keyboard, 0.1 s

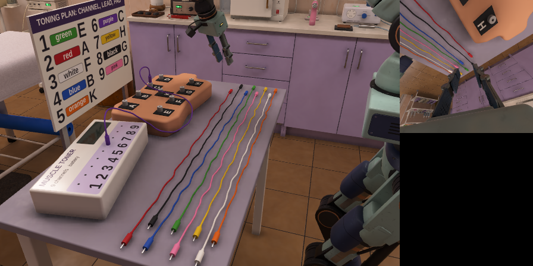R 86 379 1242, 33 89 31, -70 0 72, 40. Base. Camera 549, 0 49 87, 100 1 0

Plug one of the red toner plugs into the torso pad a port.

> d2 f10 i2 q3 l2
